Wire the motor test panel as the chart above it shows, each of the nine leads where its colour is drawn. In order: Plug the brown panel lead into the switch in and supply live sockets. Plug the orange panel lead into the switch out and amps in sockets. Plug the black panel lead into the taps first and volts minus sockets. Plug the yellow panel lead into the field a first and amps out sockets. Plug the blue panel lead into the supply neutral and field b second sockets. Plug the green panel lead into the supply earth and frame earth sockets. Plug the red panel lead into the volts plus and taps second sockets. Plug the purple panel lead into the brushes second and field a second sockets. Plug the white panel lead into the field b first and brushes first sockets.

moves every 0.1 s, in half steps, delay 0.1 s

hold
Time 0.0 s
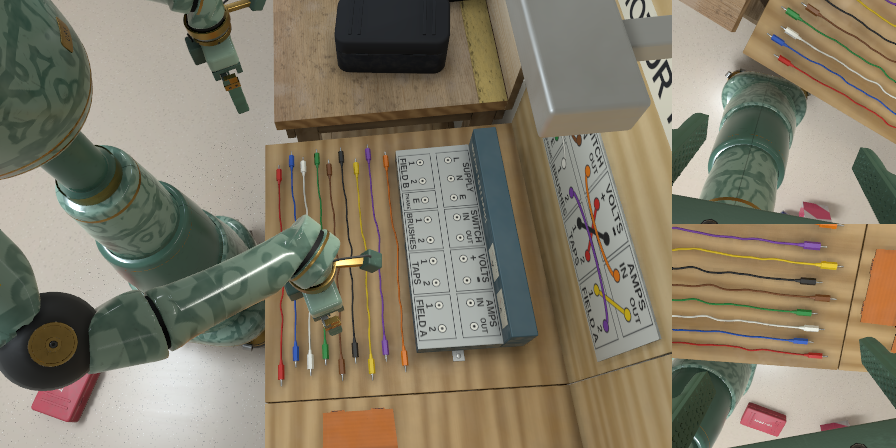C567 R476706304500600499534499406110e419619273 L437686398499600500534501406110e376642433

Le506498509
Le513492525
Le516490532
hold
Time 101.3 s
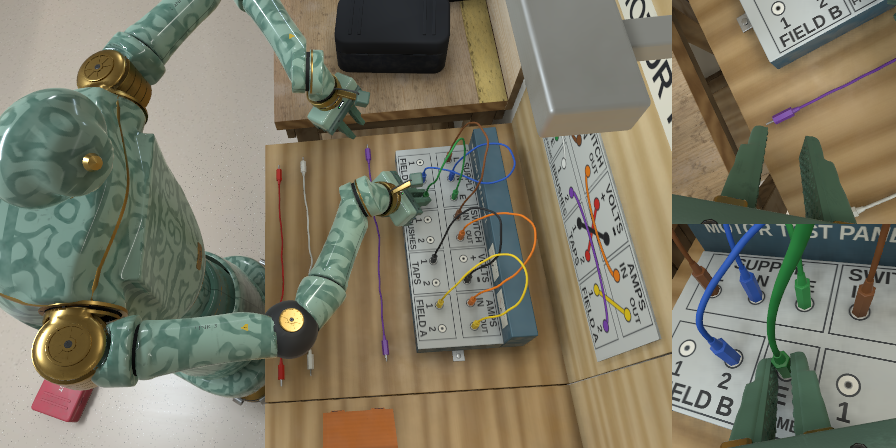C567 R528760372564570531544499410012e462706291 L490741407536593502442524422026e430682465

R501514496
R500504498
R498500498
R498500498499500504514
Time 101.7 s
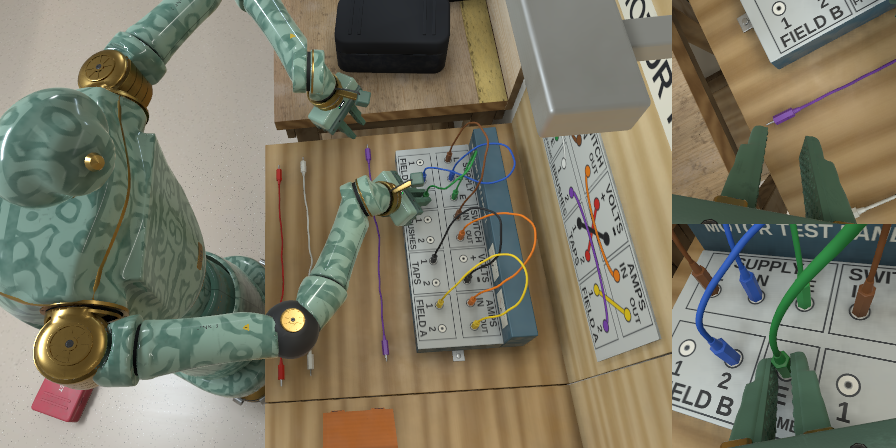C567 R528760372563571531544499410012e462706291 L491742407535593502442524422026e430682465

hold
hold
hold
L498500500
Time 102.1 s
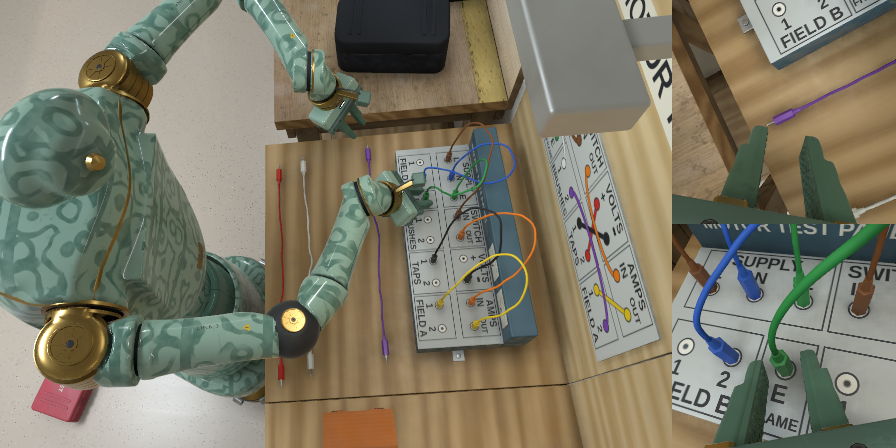C567 R528760371562572531544500410026e462706291 L491742407536593502442524422026e430682465

R493492497498500500500 L490502498504504503500
R483480491496500501500 L478506496509508508500
R469466484493496503500e509470473 L463510489516512511500
R457456479491492506500e511458465 L452514485521516516500
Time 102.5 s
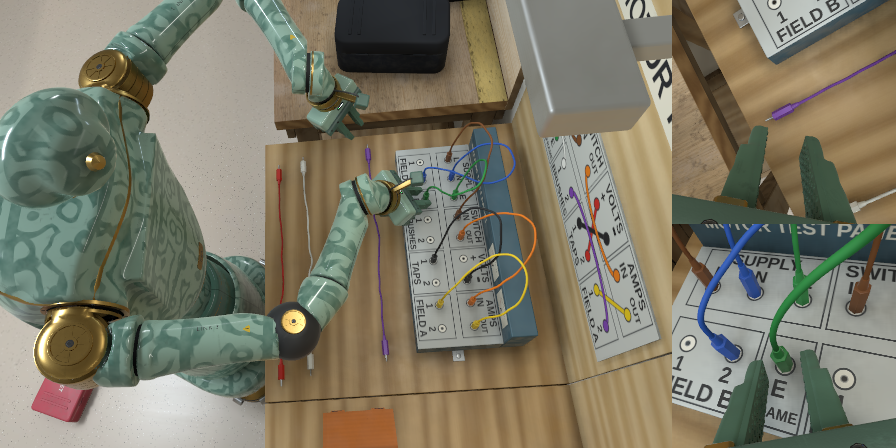C567 R526757370562573529545498410026e463702288 L488743406532595505438525426026e432681463

R449454470484490511500 L444516485525518519500
R442460462477486514500 L442516485524518521500
R436474453472482517500 L440516484524520521500
R436490443470480519500 L440516484526520521500
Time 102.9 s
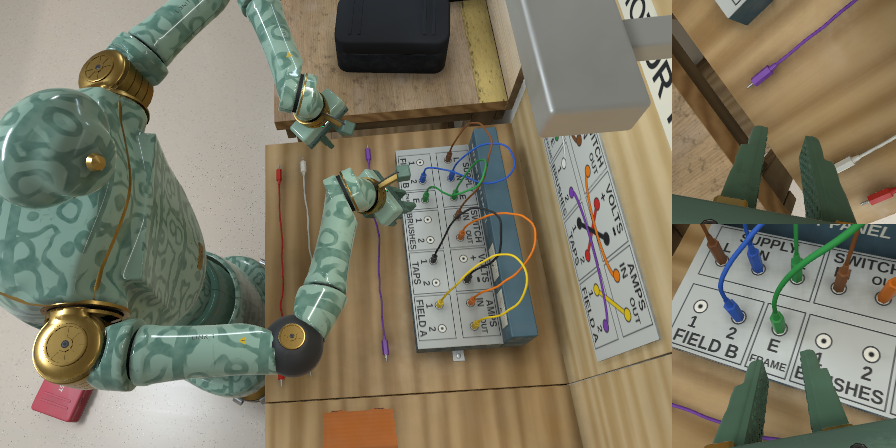C567 R514748363553581524553490416026e465693280 L476746403520596518425527440026e438678457

R435502435470480519500 L440516484526520521500
R436508431470482519500 L442516485526518521500
R436508429470482519500 L442514485526518521500
R434508428470480519500 L442514485526520521497
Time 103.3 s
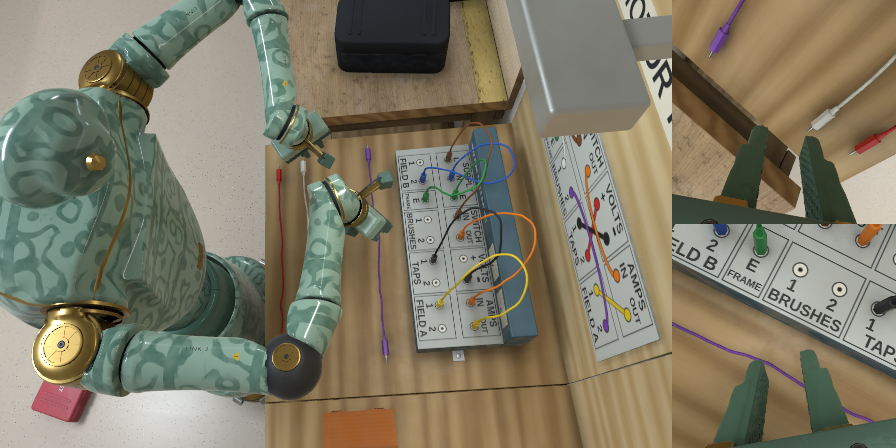C567 R500749349539591512566481427026e465687272 L463750400509593535413524458026e447674446

R434508428470480519500 L442514485524520521500
R434508428470482519500 L442514485524520521500
R434508428470482519500 L444514485524518521500
R434506428470482519500 L446514485524518521500
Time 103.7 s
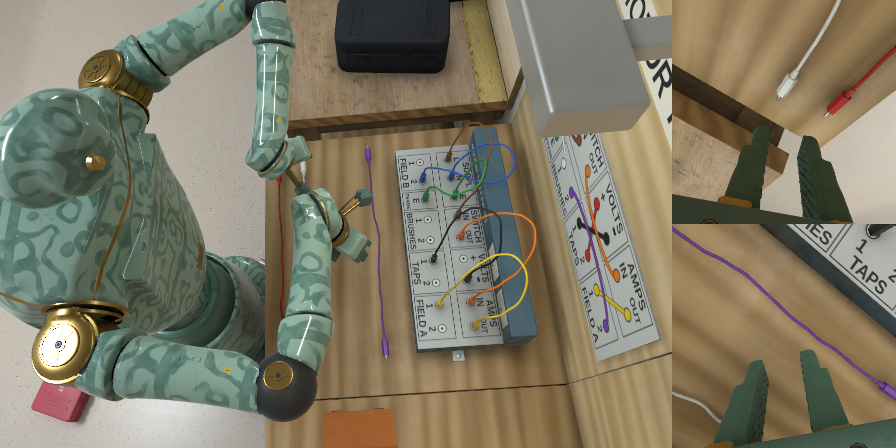C567 R486750334527596496578476442026e463681265 L450753396502586552404516476023e454672430

R436506429470482519500 L455522489523518519500
R436506429468482518500 L469534492519516516500
R436506429468480520500 L482546497515512515500
R437504427470480521500 L494552501514510513500
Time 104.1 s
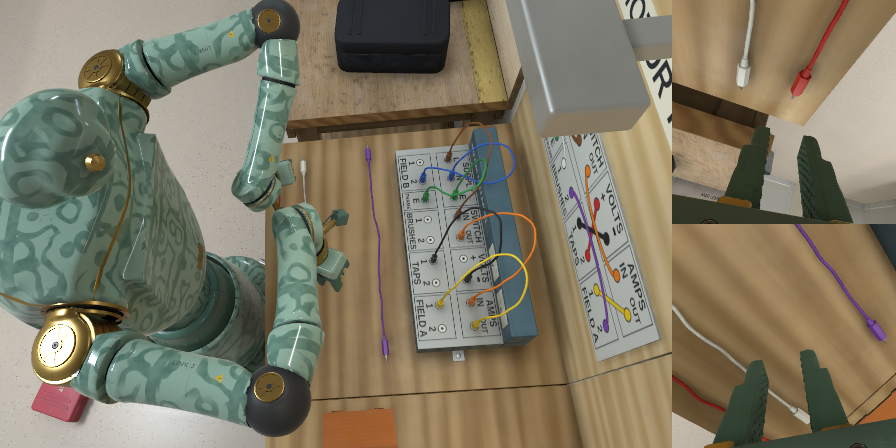C567 R472752318516596477588476460026e462676262 L442759394498576565401506490023e459678415

R437504427470482519500 L498544502511508508500e507548477
R437504427470482519497 L498530500507506505500
R436502429468482518500 L500516500
R438504429468482518500
